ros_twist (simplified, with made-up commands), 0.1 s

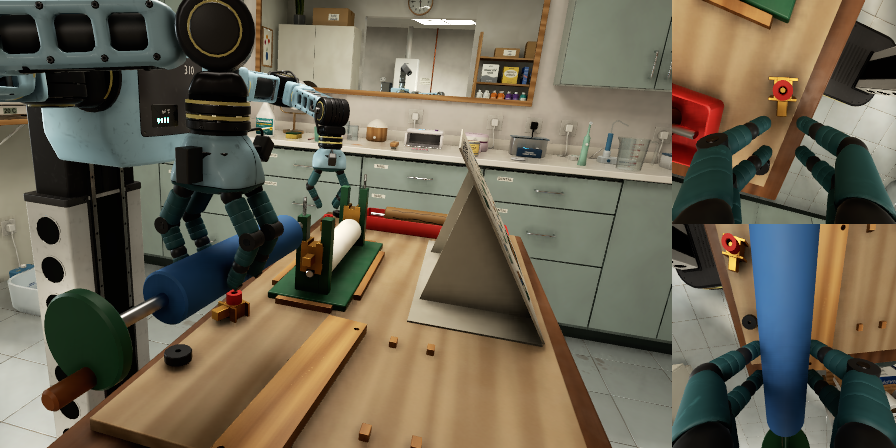R 440 -391 163, 0 -1 -100, 99 -10 0, 42, tips 18 -28 130, 19 30 131, -19 30 131, -19 -28 131. L 349 285 73, 2 -7 -100, -94 -35 0, 26, tips 18 21 131, 19 -21 131, -19 -21 131, -19 21 131. Base. Camera 666 -779 340, -25 93 -28, 96 28 6

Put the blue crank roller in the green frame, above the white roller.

right_twist: {linear: {x: 0.006, y: 0.153, z: 0.137}, angular: {x: 0.01, y: 0.00, z: 0.04}}
right_gripper: {position: 0.027}
right_thumb: {thumb_x: 0.000, thumb_y: 0.000, thumb_z: 0.000}
right_index: {index_x: 0.000, index_y: 0.000, index_z: 0.000}
right_middle: {middle_x: 0.000, middle_y: 0.000, middle_z: 0.000}
right_ring: {ring_x: 0.000, ring_y: 0.000, ring_z: 0.000}
left_twist: {linear: {x: 0.000, y: 0.000, z: 0.000}, angular: {x: 0.00, y: 0.00, z: 0.00}}
left_gripper: {position: 0.025}
left_thumb: {thumb_x: 0.000, thumb_y: 0.000, thumb_z: 0.000}
left_index: {index_x: 0.000, index_y: 0.000, index_z: 0.000}
left_middle: {middle_x: 0.000, middle_y: 0.000, middle_z: 0.000}
left_ring: {ring_x: 0.000, ring_y: 0.000, ring_z: 0.000}
cmd_vel: {linear: {x: 0.000, y: 0.000}, angular: {z: 0.00}}
